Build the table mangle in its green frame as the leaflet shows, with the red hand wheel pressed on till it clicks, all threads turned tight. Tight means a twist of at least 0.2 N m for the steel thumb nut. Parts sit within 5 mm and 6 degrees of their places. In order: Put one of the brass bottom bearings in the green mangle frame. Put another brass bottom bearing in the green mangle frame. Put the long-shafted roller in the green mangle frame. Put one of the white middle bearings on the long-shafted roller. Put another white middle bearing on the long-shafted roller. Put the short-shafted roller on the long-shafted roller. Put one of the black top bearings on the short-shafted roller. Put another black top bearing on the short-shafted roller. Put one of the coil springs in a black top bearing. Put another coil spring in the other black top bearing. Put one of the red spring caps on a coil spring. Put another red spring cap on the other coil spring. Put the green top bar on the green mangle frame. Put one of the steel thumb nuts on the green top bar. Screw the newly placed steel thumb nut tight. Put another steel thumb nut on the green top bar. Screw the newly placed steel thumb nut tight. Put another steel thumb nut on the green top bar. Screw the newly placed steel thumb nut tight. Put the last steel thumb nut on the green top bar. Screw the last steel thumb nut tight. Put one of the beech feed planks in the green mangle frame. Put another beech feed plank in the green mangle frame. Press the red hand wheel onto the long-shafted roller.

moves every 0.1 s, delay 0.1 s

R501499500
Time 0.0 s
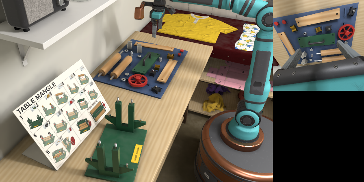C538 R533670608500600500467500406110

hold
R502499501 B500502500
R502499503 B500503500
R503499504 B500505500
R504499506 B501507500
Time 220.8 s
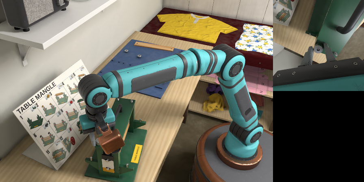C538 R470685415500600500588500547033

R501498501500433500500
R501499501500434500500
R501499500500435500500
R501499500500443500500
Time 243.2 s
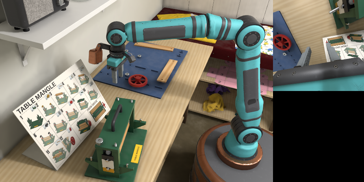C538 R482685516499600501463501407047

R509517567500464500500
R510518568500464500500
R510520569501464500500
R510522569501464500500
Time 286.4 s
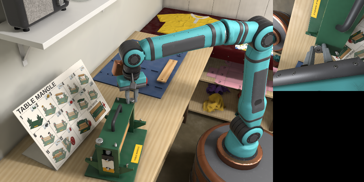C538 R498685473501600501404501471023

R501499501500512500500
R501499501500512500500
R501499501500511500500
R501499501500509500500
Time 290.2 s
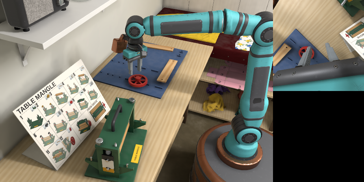C538 R502684530500600500425500434043

R506513566500465500500
R506513565500465500503
R505514565500465500500
R505514564501465501500
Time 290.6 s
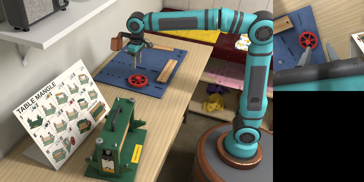C538 R504689554501600499460499408046

R506514564501465501500
R506514564501465500500
R506515566501465500500
R505516566501465500503
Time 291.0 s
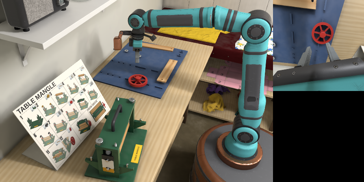C538 R505695580500600500508500400046

R506518567500465500500
R506518568500466500500
R506520569500467500500
R505520569501468500500
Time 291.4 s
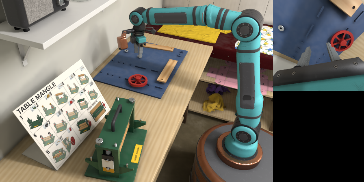C538 R507701601500600499544499410049

R506522568501470500500
R505522566501472500500
R505523561501476500500
R504523552501480500500
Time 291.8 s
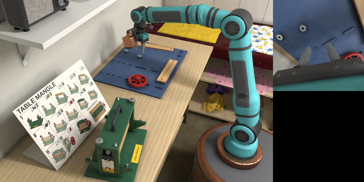C538 R508709626500600499574500433049

R504521537501486500500
R503517523501491500500
R501510510501495500500
hold
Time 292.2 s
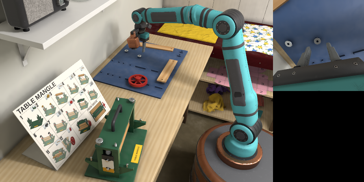C538 R510718642500600500587500450049

hold
hold
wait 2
R500498498
R500498497
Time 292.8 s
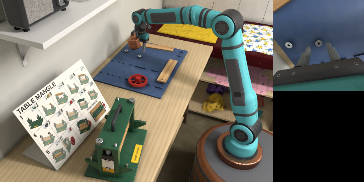C538 R510719642500600500587500451049

hold
hold
hold
R500506499
R500514499
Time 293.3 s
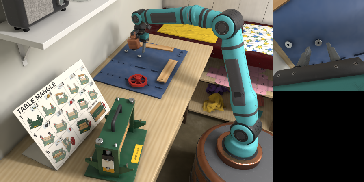C538 R509719642500600500587500451049

R500522499
R501523499
R501520499
R501515499
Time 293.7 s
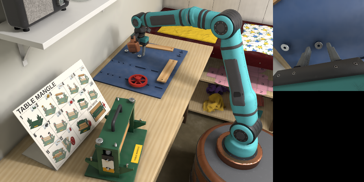C538 R509726642500600500587500451049

R501509499
hold
R500499499
R500498499500500500465
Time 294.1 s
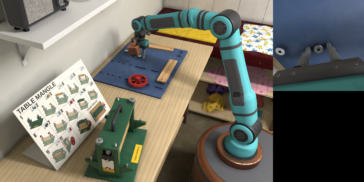C538 R509730642500600500587500451049

hold
hold
hold
hold
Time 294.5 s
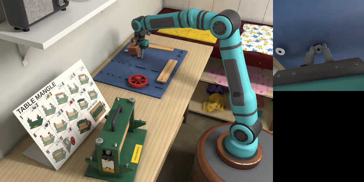C538 R509730642500600500587500451025

hold
R501489499
R500480498
R500473492500498500500
R498473484500496500500
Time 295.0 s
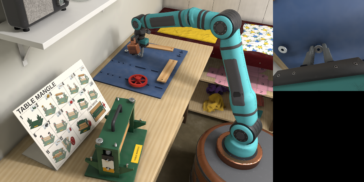C538 R509725641500600500587500451025

R496473470500492500500
R494471457500489500500
R492471446500486500500
R491472442500485500500
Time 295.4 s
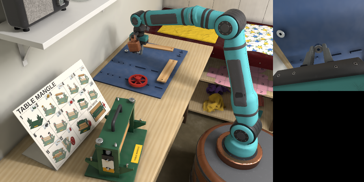C538 R508717631500600500592500460025

R491474440499483500500
R491475439499482500500
R491475439499481500500
R491477438500480500500
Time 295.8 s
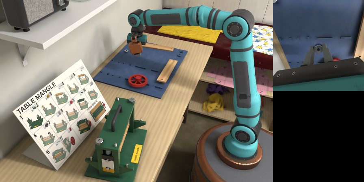C538 R504708610500600500598500480025

R491477439500479500500
R491478439500478500500
R491478440499478500500
R491479440499478500500
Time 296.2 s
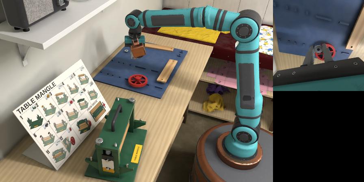C538 R501700588500600501600500507025

R491480441499478500500
R491480441499478500500
R491481442499478500500
R491481442500479501500
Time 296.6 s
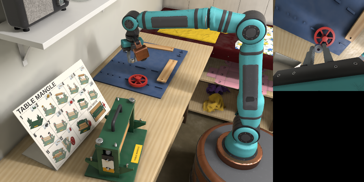C538 R497693567501600500594499533025

R492482442500479500500
R492482442500478500500
R491482442499478500500
R491482441499478500500
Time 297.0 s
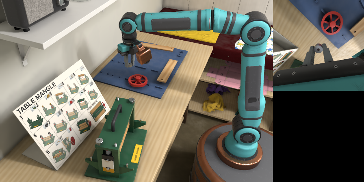C538 R494687546500600501582499557025

R491482440499478500500
R491483439499478500500
R491483438499479500500
R491484438499480500500
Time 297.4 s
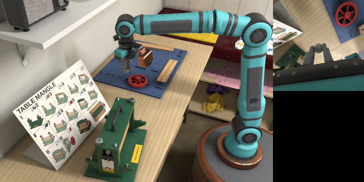C538 R491681525500600500563499577025

R491484437500481500500
R491485437500481500500
R491486437499482501500
R491488438499483500500
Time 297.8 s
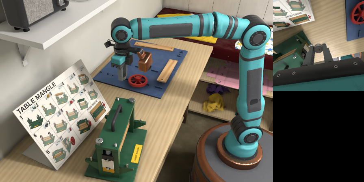C538 R487676502501600501543499590025

R492491441499485500500
R493494446500487500500
R495500459499491501500
R497504473499494501500
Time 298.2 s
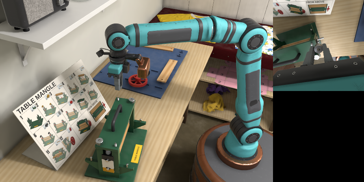C538 R484674481501600501526499597025

R499504487499497500500
hold
hold
hold
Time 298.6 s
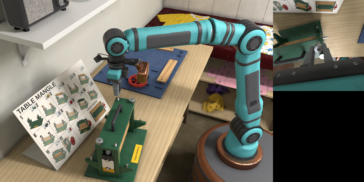C538 R483675476500600500522500598025

hold
hold
R502499502
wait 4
R502505501
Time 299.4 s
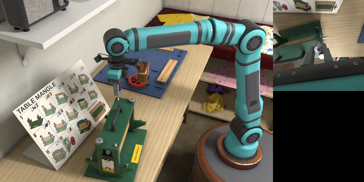C538 R483675476501600500522500598025

R502511501500499501500
R502515501
R502514501
R502511501
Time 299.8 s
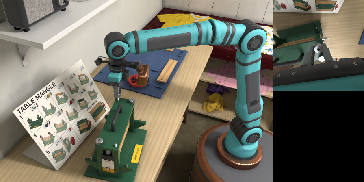C538 R484680477500600500521500598025

R501508501
R501506501
R501506501
hold
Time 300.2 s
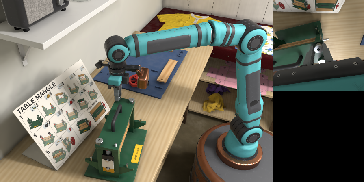C538 R484684477500600500521500598025

hold
hold
R502500501500514500500
R502500501500529500500
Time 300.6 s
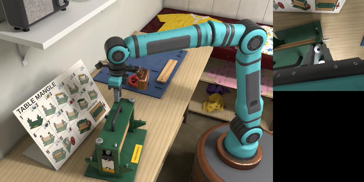C538 R484684477500600500522500598025

R502500501500547500500
R502500501500556500500
R502500501500562500500
R502500501500564500500
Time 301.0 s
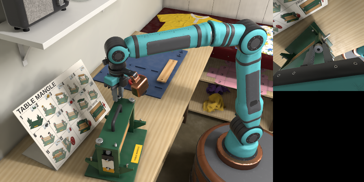C538 R484684477500600500570500571025

R502500501500565500500
R502500501500565500500
R502500501500565500500
R502500501500564500500
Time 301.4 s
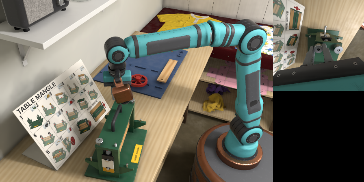C538 R484684477500600500600500500025

R502500501500564500500
R502500500500564500500
R502500500500565500500
R502500500500565500500
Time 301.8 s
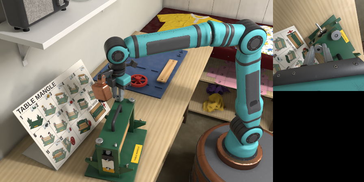C538 R484684477500600500570500429025

R502500500500564500500
R502500501500564500500
R502500501500564500500
R502500500500565500500
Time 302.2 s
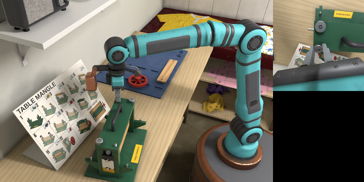C538 R484684477500600500489500401025

R502500500500565500500
R502500500500565500500
R502500500500564500500
R502500500500564500500
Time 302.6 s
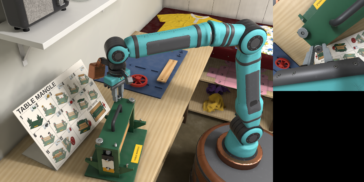C538 R484684477500600500428500431025

R502500500500564500500
R502500500500565500500
R502500500500564500500
R502500500500564500500
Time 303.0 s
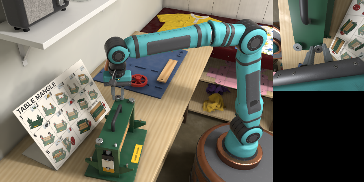C538 R484684477500600500401499512025

R502500500500564500500
R502500501500563500500
R502500501499557500500
R502500501499544500500
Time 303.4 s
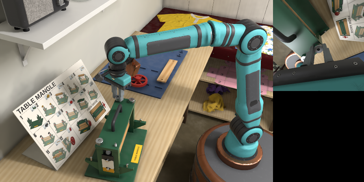C538 R484684477500600500430499572025

R502499500500516500500
R502500500500485499510
R502500500500458499509
R501499501500443500500
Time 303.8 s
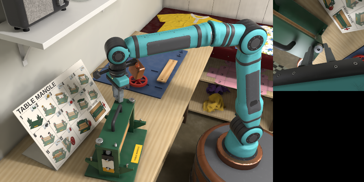C538 R484684476500600500440500580035

R501498501500436500500
R501498501500434500500
R502498500500433500500
R501498500500433501500
